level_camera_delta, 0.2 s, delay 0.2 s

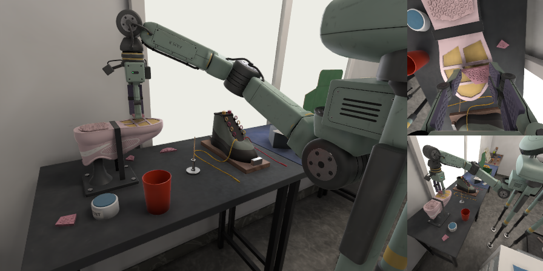R -206 168 674, 0 100 0, -36 0 93, 47. Base. Camera 383, 1 34 94, 100 -3 0

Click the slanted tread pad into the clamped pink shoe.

R500508501500500500489 B500500500
